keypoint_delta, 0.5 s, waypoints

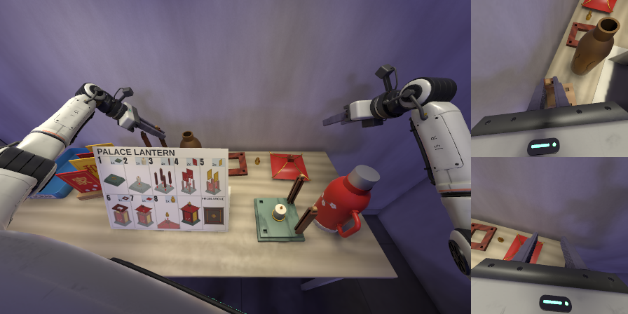R 371 322 505, -9 71 70, 99 0 13, 60. L -333 429 569, 51 81 29, 49 0 -87, 19. Base. Camera 586, 0 71 70, 100 0 0

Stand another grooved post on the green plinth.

R500500500 L507388502493500509514500477 B500500500
